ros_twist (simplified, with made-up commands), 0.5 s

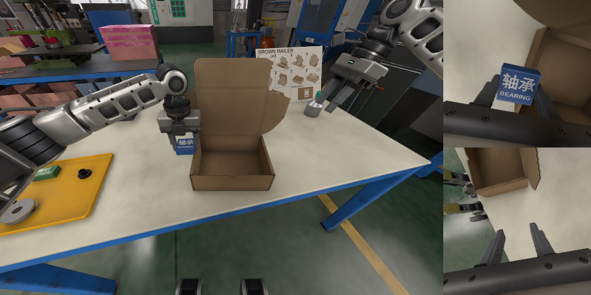R 529 -306 249, -3 34 -94, 100 0 -3, 45. L 481 116 124, 0 0 -100, 6 -100 0, 58. Base. Head 0 43. Camera 123 0 450, 73 0 -68, 0 -100 0

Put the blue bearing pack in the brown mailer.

right_twist: {linear: {x: 0.000, y: 0.000, z: 0.000}, angular: {x: 0.00, y: 0.00, z: 0.00}}
right_gripper: {position: 0.045}
left_twist: {linear: {x: 0.057, y: -0.181, z: -0.059}, angular: {x: 0.00, y: 0.00, z: -0.09}}
left_gripper: {position: 0.054}
cmd_vel: {linear: {x: 0.000, y: 0.000}, angular: {z: 0.000}}
head: {pan: 0.00, tilt: 0.00}
